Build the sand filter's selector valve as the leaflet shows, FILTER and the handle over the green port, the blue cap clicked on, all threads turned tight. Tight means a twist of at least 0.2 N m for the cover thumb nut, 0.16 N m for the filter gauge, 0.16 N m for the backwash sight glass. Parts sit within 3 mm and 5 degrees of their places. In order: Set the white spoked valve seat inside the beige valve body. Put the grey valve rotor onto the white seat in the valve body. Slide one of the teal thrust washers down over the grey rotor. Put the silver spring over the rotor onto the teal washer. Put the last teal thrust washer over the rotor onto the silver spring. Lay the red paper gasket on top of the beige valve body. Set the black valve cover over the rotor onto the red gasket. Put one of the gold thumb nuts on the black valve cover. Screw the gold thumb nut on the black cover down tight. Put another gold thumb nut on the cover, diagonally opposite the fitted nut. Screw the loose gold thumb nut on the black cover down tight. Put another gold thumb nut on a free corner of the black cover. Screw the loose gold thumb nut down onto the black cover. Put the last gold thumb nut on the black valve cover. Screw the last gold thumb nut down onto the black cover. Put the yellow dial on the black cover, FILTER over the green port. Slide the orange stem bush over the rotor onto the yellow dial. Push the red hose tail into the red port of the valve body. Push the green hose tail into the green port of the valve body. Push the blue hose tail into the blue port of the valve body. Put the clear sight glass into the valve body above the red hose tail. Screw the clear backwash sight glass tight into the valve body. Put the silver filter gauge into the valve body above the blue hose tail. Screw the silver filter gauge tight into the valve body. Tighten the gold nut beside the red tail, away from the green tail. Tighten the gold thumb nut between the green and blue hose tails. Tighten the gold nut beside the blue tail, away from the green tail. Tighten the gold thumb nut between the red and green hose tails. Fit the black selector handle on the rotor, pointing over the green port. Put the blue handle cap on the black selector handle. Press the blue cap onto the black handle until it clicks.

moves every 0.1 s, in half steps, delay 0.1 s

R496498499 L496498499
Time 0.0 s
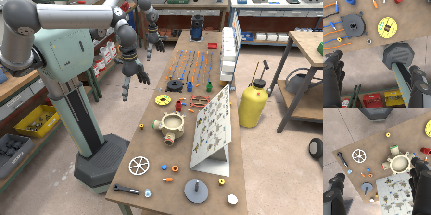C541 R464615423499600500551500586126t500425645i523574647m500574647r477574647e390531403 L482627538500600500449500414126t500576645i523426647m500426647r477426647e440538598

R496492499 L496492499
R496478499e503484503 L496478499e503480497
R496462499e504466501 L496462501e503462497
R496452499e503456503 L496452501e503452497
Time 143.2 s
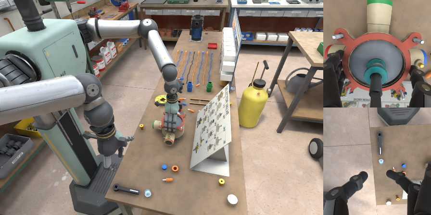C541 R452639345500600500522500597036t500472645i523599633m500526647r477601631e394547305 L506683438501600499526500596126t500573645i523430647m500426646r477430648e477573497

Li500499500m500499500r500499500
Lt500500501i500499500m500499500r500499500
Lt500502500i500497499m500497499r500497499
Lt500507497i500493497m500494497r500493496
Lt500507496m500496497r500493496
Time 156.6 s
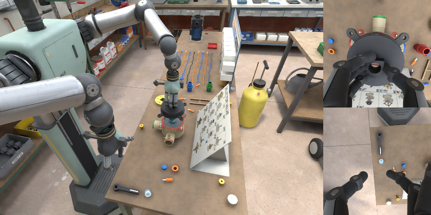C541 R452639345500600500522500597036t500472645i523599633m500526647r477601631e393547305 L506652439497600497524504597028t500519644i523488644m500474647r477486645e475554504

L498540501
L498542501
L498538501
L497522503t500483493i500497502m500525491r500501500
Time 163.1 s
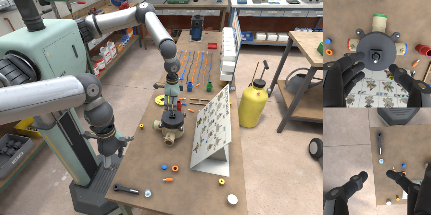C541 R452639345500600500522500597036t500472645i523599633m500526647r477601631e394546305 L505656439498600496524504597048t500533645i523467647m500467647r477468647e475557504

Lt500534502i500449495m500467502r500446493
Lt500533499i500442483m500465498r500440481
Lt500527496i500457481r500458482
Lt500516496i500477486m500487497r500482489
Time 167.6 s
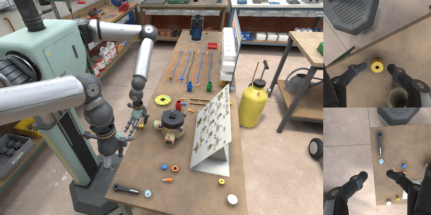C541 R452639345500600500522500597036t500472645i523599633m500526647r477601631e394547305 L458701447499600499571501570040t500530645i523397629m500472647r477397629e476583504

hold
L498498501t500498500m500502500
Lt500495500m500505500
L498500501t500491500m500509500
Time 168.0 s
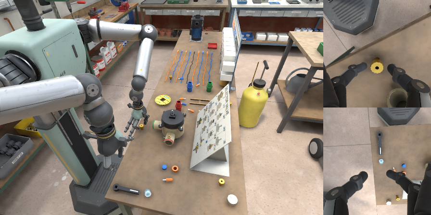C541 R452639345500600500522500597036t500472645i523599633m500526647r477601631e394546305 L457701448499600499571501570039t500530645i523397629m500473647r477397629e476582504

Lt500489500m500511500
Lt500496499m500505499r500501501
Lt500499500m500501500
Lt500496499m500506498
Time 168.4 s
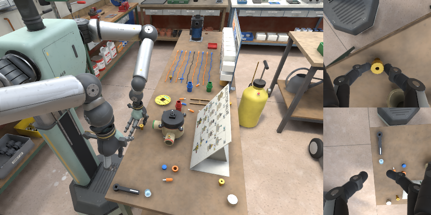C541 R452639345500600500522500597036t500472645i523599633m500526647r477601631e394546305 L457701447499600499571501570023t500522645i523397629m500481647r477397629e476583504

Lt500491497i500503503m500514495r500504503
Lt500486495i500507506m500520492r500506505
Li500508506r500506505
Li500507506r500506505
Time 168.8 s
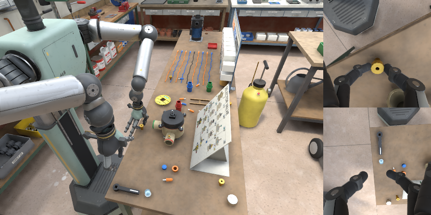C541 R452639345500600500522500597036t500472645i523599633m500526647r477601631e394546305 L457701447499600499571501570021t500521645i523400631m500482646r477401632e476583504

Li500506505r500506505
Li500507504r500507505
Lr500507505
hold
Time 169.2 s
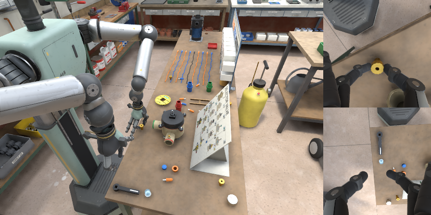C541 R452639345500600500522500597036t500472645i523599633m500526647r477601631e394546305 L457701447499600499571501570020t500520644i523408638m500482646r477407637e476583504

hold
hold
hold
L499496502
L499488502
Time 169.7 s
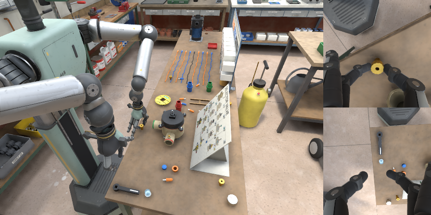C541 R452639345500600500522500597036t500472645i523599633m500526647r477601631e394546305 L457701447499600499571501570020t500520644i523417644m500482646r477412641e476583504

L498474501
L498460501
L498450501
L498442501
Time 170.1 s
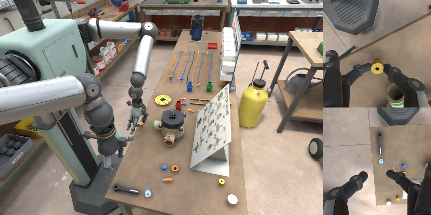C541 R452639345500600500522500597036t500472645i523599633m500526647r477601631e394546305 L457695447499600499572501570020t500520644i523417644m500482646r477412641e476579505

L499446504
L499466502
hold
hold
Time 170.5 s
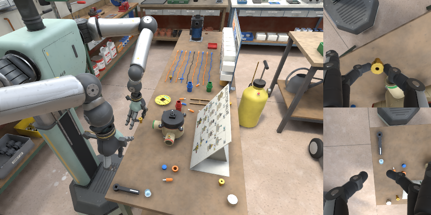C541 R452639345500600500522500597036t500472645i523599633m500526647r477601631e394546305 L457686448499600499572501570020t500520644i523417644m500482646r477412641e476573507

hold
hold
L516476494500472500500
Re504502501 L533454484500446500500e499474502
L547440479500432500500e498468499
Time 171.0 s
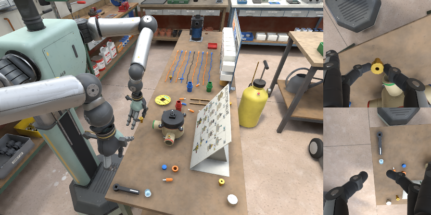C541 R452639345500600500522500597036t500472645i523599633m500526647r477601631e394546305 L460683446499600499561501579020t500520644i523417644m500482646r477412641e476572507

L549438478500428500500e498470499
L549436478500426500500e498470499
L551438478500424500500
L554444475502424501500
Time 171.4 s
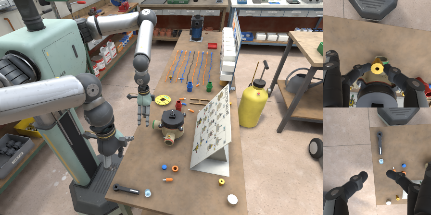C541 R452639345500600500522500597036t500472645i523599633m500526647r477601631e394547305 L471670441499600499512501599020t500520644i523417644m500482646r477412641e476565508

L559448472502424501500e500478477
L563458471501424498500e498464468
L568466468501424498500e499474465
L570476469501426498500e501496457
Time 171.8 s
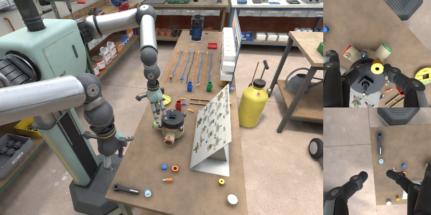C541 R452639345500600500522500597036t500472645i523599633m500526647r477601631e394547305 L484660435499600500456500590020t500520644i523417644m500482646r477412641e476559503

L573484467501424498500e499494448
L575490468499424498500e498496444
L577494466499424498500
L573500467499426498500
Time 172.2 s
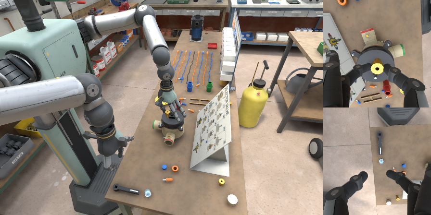C541 R452639345500600500522500597036t500472645i523599633m500526647r477601631e394547305 L501657427499600500414499551020t500520644i523417644m500482646r477412641e476557493

L570506469501430498500
L558514476501444498500
L542524482499460498500
L523530491499480498500
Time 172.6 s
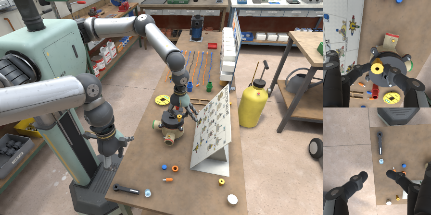C541 R452639344500600500522500597036t500472645i523599633m500526647r477601631e394547305 L515660421499600500400499507020t500520644i523417644m500482646r477412641e475564480

L506528500
L498516506
L497504505501500498500
hold
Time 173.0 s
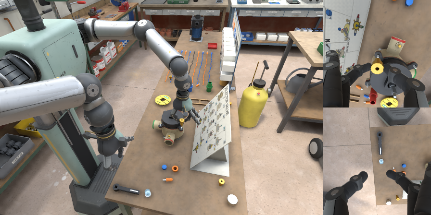C541 R452639345500600500522500597036t500472645i523599633m500526647r477601631e394547305 L517665420499600500400499501020t500520644i523417644m500482646r477412641e474569476

hold
hold
hold
L497504505
L495512505
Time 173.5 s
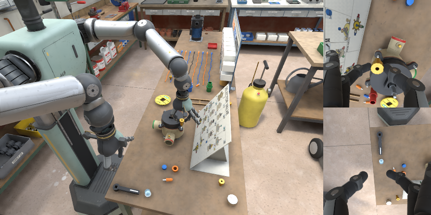C541 R452639344500600500522500597036t500472645i523599633m500526647r477601631e394547305 L517665420500600500400500501020t500520644i523417644m500482646r477412641e474569476

L495516505
L497516503
L498508501
L498502501
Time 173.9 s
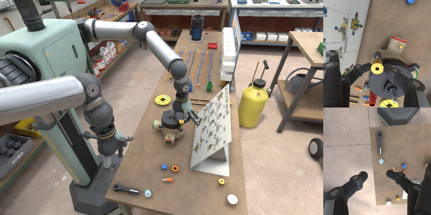C541 R452639345500600500522500597036t500472645i523599633m500526647r477601631e394547305 L516668420500600500400500501020t500520644i523417644m500482646r477412641e475571476

hold
hold
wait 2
L498500506t500483494i500494496m500525489r500499499
Lt500482493m500527488
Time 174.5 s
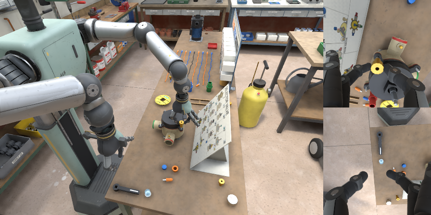C541 R452639345500600500522500597036t500472645i523599633m500526647r477601631e394547305 L516669420500600500400500501020t500520644i523417644m500482646r477412641e474571476

L497504505m500527487r500501500
L497506503i500495497r500503502
L497506503r500504502
L498506501r500504502e499500487
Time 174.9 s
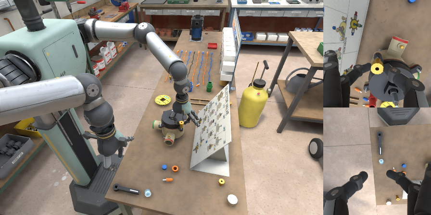C541 R452639345500600500522500597036t500472645i523599633m500526647r477601631e394547305 L516670421500600500400500501019t500520644i523414642m500483646r477413641e475572476

hold
Lr500503501
Lr500503501
hold
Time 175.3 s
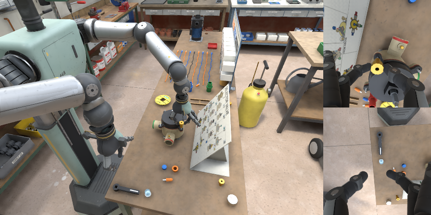C541 R452639345500600500522500597036t500472645i523599633m500526647r477601631e394547305 L516670421500600500400500501019t500520644i523411640m500483646r477418643e474571476

L497504503r500504502
L497496503
L497490503
hold
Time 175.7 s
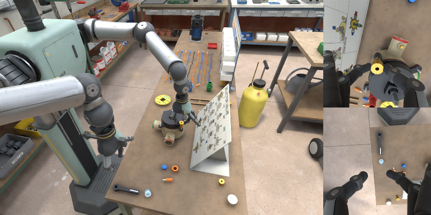C541 R452639345500600500522500597036t500472645i523599633m500526647r477601631e394547305 L516670421500600500400500501019t500520644i523411640m500483646r477422645e474571476

hold
L497496503
hold
hold
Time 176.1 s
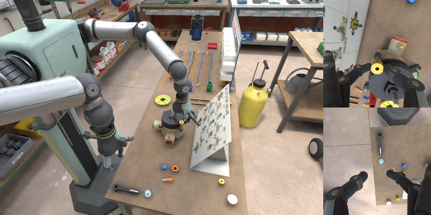C541 R452639345500600500522500597036t500472645i523599633m500526647r477601631e394547305 L516669421500600500400500501019t500520644i523411640m500483646r477423646e474571476

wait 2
L497500505501500498500
L497502505
L497504503
L497506503
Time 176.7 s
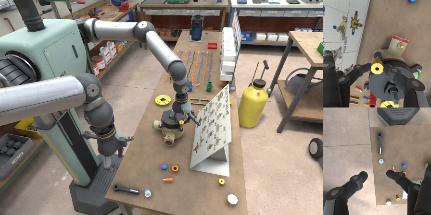C541 R452639345500600500522500597036t500472645i523599633m500526647r477601631e394547305 L516670421501600501400501501019t500520644i523411640m500483646r477423646e475571477

L499506502
hold
L497506503
hold
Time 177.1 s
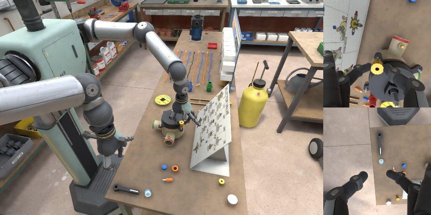C541 R452639345500600500522500597036t500472645i523599633m500526647r477601631e394547305 L516670421501600501400501501019t500520644i523411640m500483646r477423646e474571476

hold
L498496499
L499490498
L498490499
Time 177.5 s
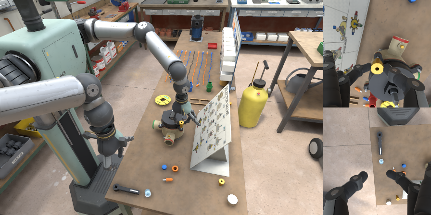C541 R452639345500600500522500597036t500472645i523599633m500526647r477601631e394547305 L516670421501600501400501501019t500520644i523411640m500483646r477423646e474571476

hold
L495496503
hold
hold
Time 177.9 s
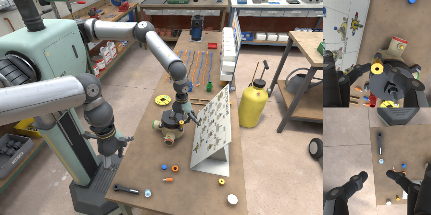C541 R452639345500600500522500597036t500472645i523599633m500526647r477601631e394547305 L516669420501600501400501501019t500520644i523411640m500483646r477423646e474570476

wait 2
L499500504
L499504504
L497506503
L498506501
